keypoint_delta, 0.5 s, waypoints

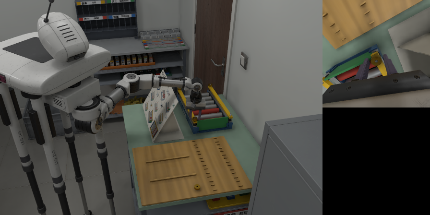R 182 1061 1532, 0 100 0, -100 0 5, 40. Base. Camera 1169, -1 54 84, 100 2 0

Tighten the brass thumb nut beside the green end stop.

R500500500472499554528499446 B500500500
